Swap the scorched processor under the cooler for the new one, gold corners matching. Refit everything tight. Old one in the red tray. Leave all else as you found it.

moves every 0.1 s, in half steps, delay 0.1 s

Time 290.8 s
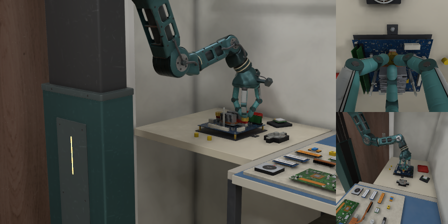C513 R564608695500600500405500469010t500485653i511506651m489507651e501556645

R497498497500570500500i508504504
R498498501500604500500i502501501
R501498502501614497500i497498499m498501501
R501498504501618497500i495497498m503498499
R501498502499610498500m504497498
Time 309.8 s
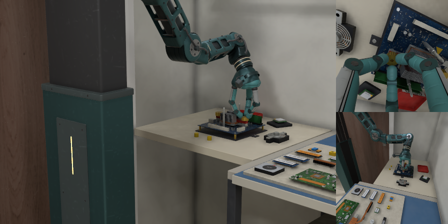C513 R564608695500600501440499580014t500484652i514508652m487507652e510547659

R499514498497378499500
R501514497498380501500
R501510497500384500500
R501508497501394497500
R501502497501462497500
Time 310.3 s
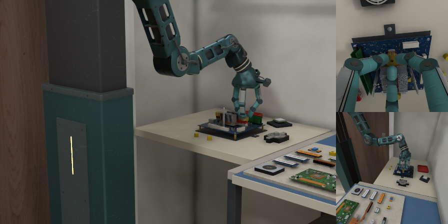C513 R564608695499600500403499475014t500485652i514508652m486508653e501556646

R501496497499546498500
R502494499500596500500
R501494502502612499500
R501498502502618499500m501499500
R501498502500618500500
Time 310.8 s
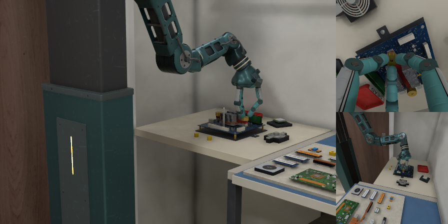C513 R564607695500600501405499532014t500485652i513508653m486508653e502554649

R501502502498618501500
R503510501498618501500
R503512501500556500500
R501514497500462500500m499500500
R499516498500400500500
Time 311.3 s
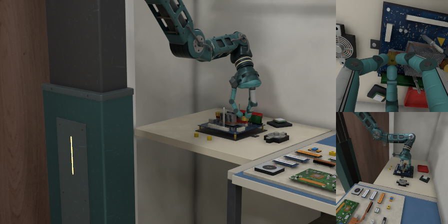C513 R564608695500600501455499589014t500485652i514508652m487507652e513545662

R499514498500382500500
R499514498498378501500
R501514497499378498500
R501512497499382498500
R501510497501386497500
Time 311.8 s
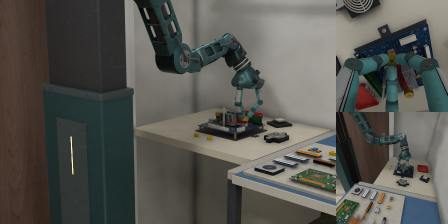C513 R564608695499600500400499503014t500485652i513508652m487508652e502554649

R501504497501428497500i500500501
R501498497502514499500
R502494499500580500500i500500501
R501494502500610500500
R501496502501616497500
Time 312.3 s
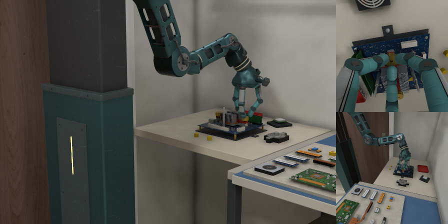C513 R564607695499600500400499502014t500485652i513508653m486508653e501556646

R501498502501618497500i500500499
R501500502500618500500
R503506501500618500500
R503512501500588500500
R500512500500500500500
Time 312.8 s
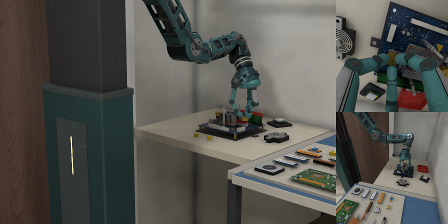C513 R564608695501600501455500589014t500485652i513508652m486508652e511547660

R500514500500420500500
R499514498498386501500
R499514498498378501500i500500501
R499514498500378500500i500500502
R501512497500380500500
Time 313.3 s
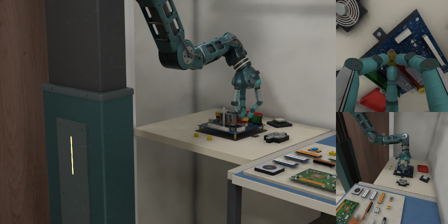C513 R564608695499600500406499533014t500484652i513508651m486508652e505552653

R501510497499384498500
R501508497501404497500
R502502499501480497500i501501502
R502496499502560499500m501499500
R501494502502600499500t500501500
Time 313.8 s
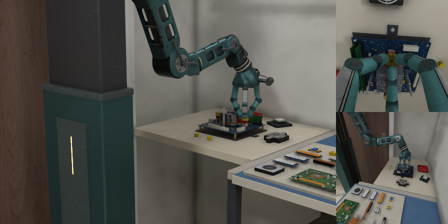C513 R564608695499600499403499475014t500484652i513508653m486508653e500557644

R501496502501614497500
R501496502499616498500i500500499
R501498502500618500500
R503504501500618500500
R503512501500612500500
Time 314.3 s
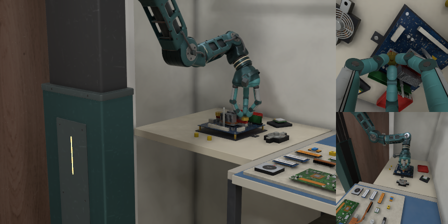C513 R564607695500600501432499573013t500485652i513508653m487508653e507550656

R502512499500538500500
R500514500500444500500t500499500m499500500
R497516499500394500500
R499514498498380501500i499499500
R499514498497378499500m499501501
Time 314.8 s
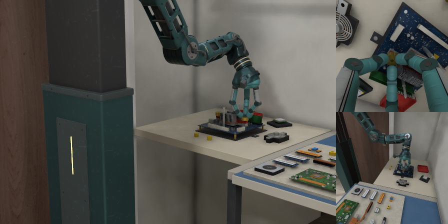C513 R564608695500600501421499561014t500484652i513508652m487507652e508549657

R501514497499378498500i500500501
R501512497502382499500
R501510497502388499500
R501504497501446497500t500501500
R502496499501536497500
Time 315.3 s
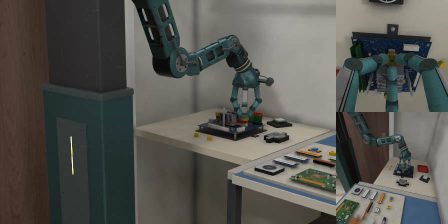C513 R564608695499600500407499464014t500484652i513507652m486508653e500556644

R500494500499594498500i500500501
R501494502499612498500
R501496502502616499500
R503498501502618499500i500500499
R503500501499592498500
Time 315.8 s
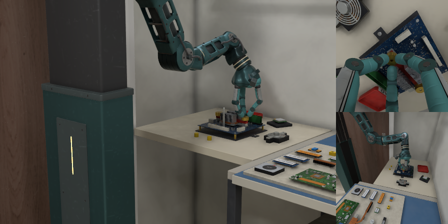C513 R564607695500600501414499550014t500485652i513508653m486508653e504553652

R503500501497546499500
R500500500
hold
hold
hold
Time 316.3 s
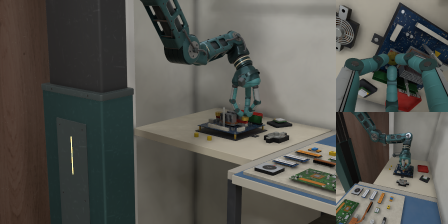C513 R564607695501600500433501575014t500485652i513508652m486508653e509548658

R500508500503548501500
R500514500503582501500
R501512502500518500500
R501514502498432501500m501500500
R500514500498390501500t500499500i500500501
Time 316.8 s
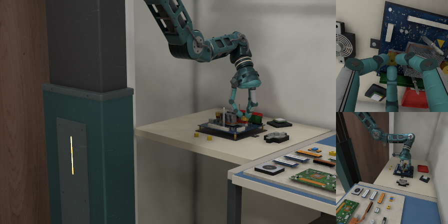C513 R564608695500600501449499586014t500485652i513508651m486508653e512545661

R499514498499380498500
R499514498499378498500i500500502m501499499
R501514497499378498500
R501512497499384498500
R501508497499394498500t500501500i501501502
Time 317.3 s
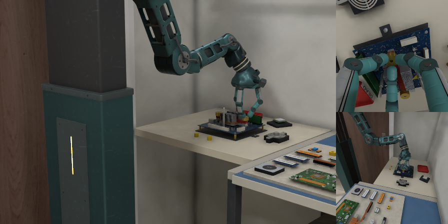C513 R563608695500600500400500494014t500484652i512507651m486508652e502555648

R504502499499464498500i502501503
R502496499502550499500
R501494502502600499500i502501501
R501494502500614500500m501499500
R501496502500618500500i499500498
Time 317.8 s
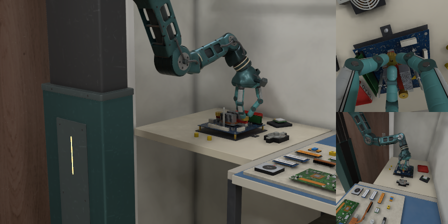C513 R564607695499600500400499502014t500485652i514508654m487508652e501556647

R501498502499618498500m500500501
R503504501500618500500
R503510501500614500500
R502512499498548501500
R500514500498454501500
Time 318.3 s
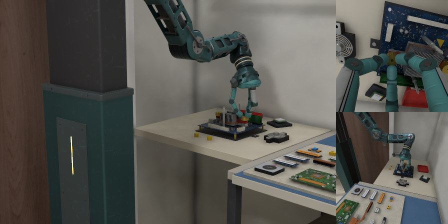C513 R564608695501600501461500592013t500485652i514508652m487507653e512545661

R499516498500396500500m499501500
R499514496500380500500
R501514496499378498500
R502512499499378498500i500500501
R500510500499382498500t500499501
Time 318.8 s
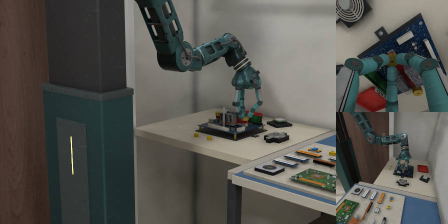C513 R564608695500600500403500522015t500486652i514508652m485509653e504553651

R497506499500386500500t500499501m502499499
R499500498501438497500m503498499
R500494500501524497500i497498499m504498498
R500490500502564499500m505497499
R501492502502542499500m504498499
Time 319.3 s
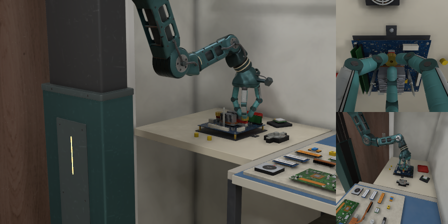C513 R564608695500600500403500475017t500483653i514508653m485509653e500557644

R501496502499514498500i501500500m501499500
R500500500m499500500
hold
R497492503t500496499i504502500m495503500
R489476512500498500500t500493500i507504500m492504501
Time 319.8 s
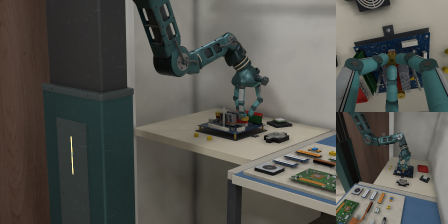C513 R564607695501600500400501495014t500484653i514508653m487507652e501556646

R474470528t500493500m493504500
R453474548501498502500t500496500
R436486566501496502500
R429502575500496500500
R436520566498496501500
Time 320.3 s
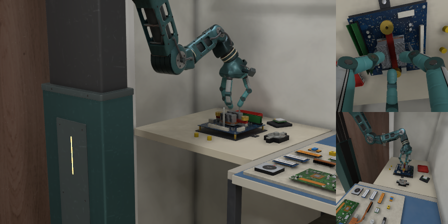C513 R552601707500600500400500492030t500477652i520512653m480512652e498555651

R455534547
R474540528
R489538510
R498526501
R501512497
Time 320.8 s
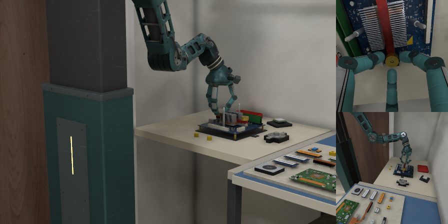C513 R543610716500600499400500491030t500477652i520512653m480512652e495554656

hold
hold
hold
Rt500505500i495497500m504498500
hold
Rt500505500i495497500m504498500
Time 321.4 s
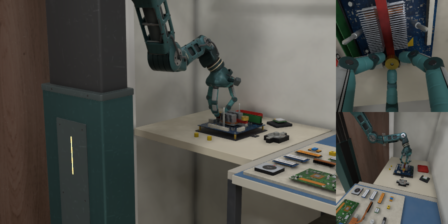C513 R544611716500600500400500491025t500479652i518511653m481511652e495554656

Rt500505500i495497500m504498500
Rt500505498i493496496m506496497
Rt500518490i476486484m523487485
Rt500530480i463479468m536479470
Rt500533476i460477462m540477463
R498498501502494499500t500531478m539477465
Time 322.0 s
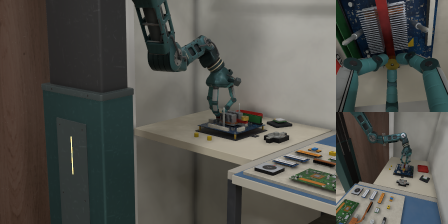C513 R544611716500600499400500491017t500484651i515508652m484509652e495554656

R496496501502480499500
R496496501502470499500
R496496501500468500500i461478464
R496496501500468500500
R496496501502470499500
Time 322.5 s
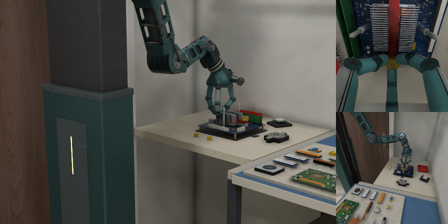C513 R544611716500600500404500473017t500485651i514508652m484509651e495555653

R496496501502476499500
hold
hold
R498498501500498500500t500525484i466481473m533481474
Rt500510495i485492492m514492492
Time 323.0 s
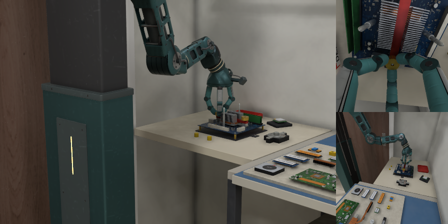C513 R544611716500600500409500458017t500485651i515508652m484509651e495556651

Rt500499500i500500501m500500501
R498496501t500499500i501500500m499500500
R498490501t500499500i501501500m499501500
R498484501t500499499i501500499
R498484501t500500499m499500499
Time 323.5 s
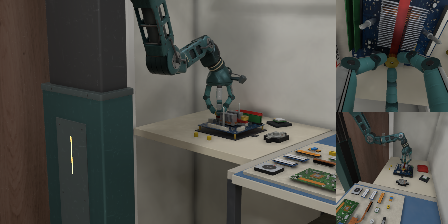C513 R543610716500600500410500457022t500481652i517510653m483510652e495556651

R500488500
R500492500t500498501i502501500m499500500
Rt500497501
Rt500497501m499501501
hold
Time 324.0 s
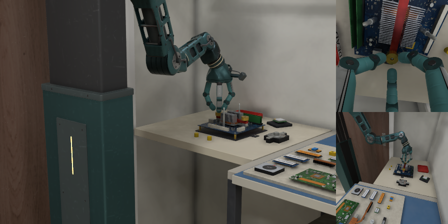C513 R543607716500600500410500457025t500479652i519511652m482511652e495556651

R499500498500506500500t500501501i498499500m501499501
R499500498500538500500t500504500i496498500m504498500
R500500500501574502500t500504500
R501500502500590500500t500505500i496498500m504497500
R501500502500594500500t500509496i489493494m511493494
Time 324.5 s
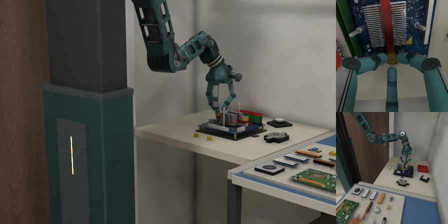C513 R543607715499600501400499493019t500482652i516509652m484509652e495554654

R501500502500594500500t500501500i498499500m501499500
R503500501500586500500t500506498i491495496m508495496
R500498500500554500500t500514493i483490489m517490489
R500498500t500501500i499500500m501500500
R500500500498502501500t500493503i507504504m493504504
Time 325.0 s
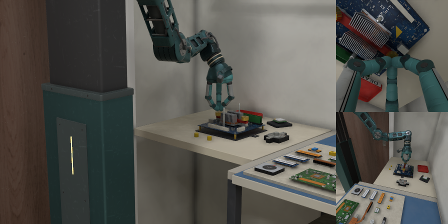C513 R543607716500600501418500557000t500492649i506503648m494504648e499548666

hold
Rt500496502
R500502500500508500500
R500508500500548500500
R500512500500576500500
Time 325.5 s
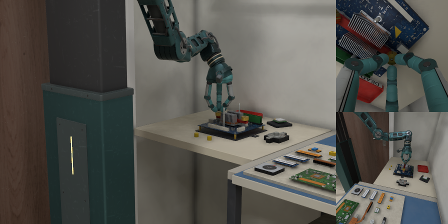C513 R543608716500600500422500563013t500484653i513507652m487508652e500547667

R501512502500516500500
R500514500500432500500
R499514498500388500500
R501514497500380500500i501500501
R502514499500378500500t500501500
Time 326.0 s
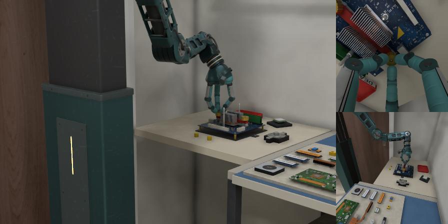C513 R543609716500600501407499537014t500484653i513507652m487508652e499548665

R502514499499380498500
R502510499501384497500
R502506499501394497500i501500502
R502500499501462497500
R502494499500550500500
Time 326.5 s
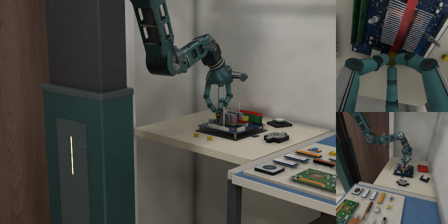C513 R543609716500600500418500443014t500485653i513508652m487508652e495556650

R500494500500600500500
R501496502502616499500i500500499
R499496503502618499500i499500499
R501496502500618500500
R501504502498618501500
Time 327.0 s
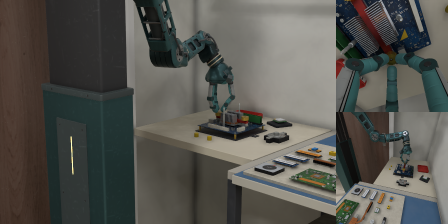C513 R543608716499600501403499523014t500485653i514508653m487508652e497551660

R501510502498614501500
R503512501500546500500
R500514500500452500500t500499500
R497514499500398500500
R497514499500382500500t500498501
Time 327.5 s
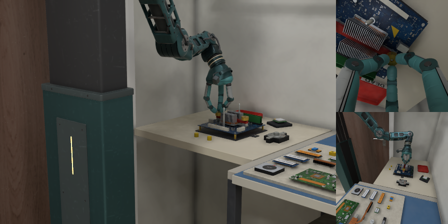C513 R543609716500600501421500561013t500486652i514508652m487508652e501545669

R500514500500378500500
R500514500500378500500
R499512498500380500500t500497502
R499508498500386500500i499499500
R500502500502438499500
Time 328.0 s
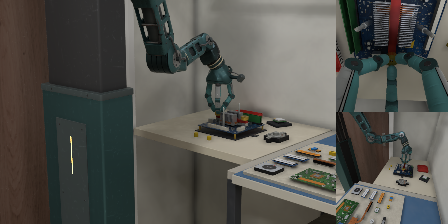C513 R543609716499600500405499468014t500486651i514508652m486508652e495555653

R500496500502528499500t500497502
R498492501500590500500t500497502m501499500
R499494503499612498500
R501496504501616497500t500501499
R501498502502618499500t500502499
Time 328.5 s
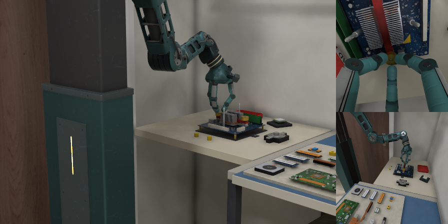C513 R543608716500600500400500506014t500483654i513507652m487507652e496554656

R503502501500618500500i501500500
R503508501498618501500m499500500
R503512501498572501500
R500512500500480500500
R497512499500410500500
